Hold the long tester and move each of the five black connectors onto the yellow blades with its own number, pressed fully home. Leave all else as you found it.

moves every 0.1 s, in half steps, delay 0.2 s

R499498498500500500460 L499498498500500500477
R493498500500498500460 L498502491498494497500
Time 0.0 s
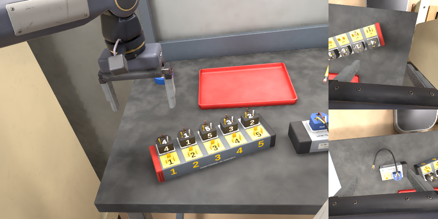C540 R572584340500600500401500511110e538514270 L473590364500600500401500511110e417518310

R485498504500498500460 L499508478495486494500
R477500510500496500500 L499512468492478489500
R472500513500494500460 L502514459488472487500
R469502516500492500460 L503516458485466484500
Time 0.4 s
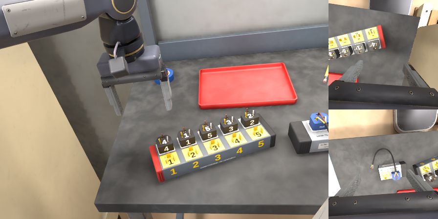C540 R570584341500600500400500510101e538514270 L473591361503600498400503504088e416518310

R468502514500492500460 L505516456485466484500
R466502515500494500473 L504514459487466482500
R468502517502494499500 L507512462487466482500
R469504516502494499500 L506510465485464484500
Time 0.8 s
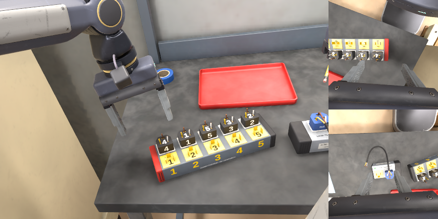C540 R564584344500600499400500504043e537514272 L475595353515598490403513481087e412516307

R468504514500492500500 L506508468485464484500
R468504514500492500500 L507508472485466484500
R468504514500492500500 L508506474487468482500
R469506516500494500500 L508504477484466482500
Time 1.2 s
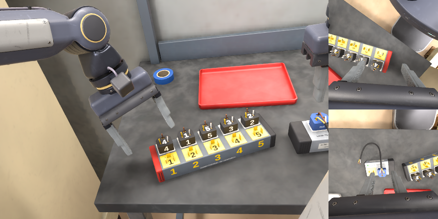C540 R557585348500600500400500499038e536514274 L477597346532594486415522452087e405515302

R469506516501494502500 L507502480485466484500
R469506516501494502500 L506502485485466484500
R468506514500492500500 L506502485487466482500
R469508516500492500500 L504502489487466482500
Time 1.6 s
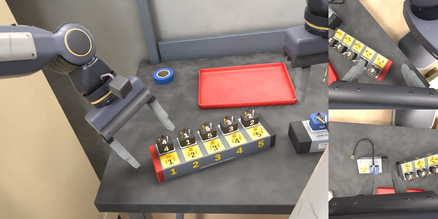C540 R551587352500600500400500494038e535514276 L478598342546588486432525431087e401514299

R469508516502492499500 L501500492485466484500
R469508516502494499500 L501498494485466484500
R468508514500494500500 L499498496485466484500
R469508516500494500500 L497500500487466482500
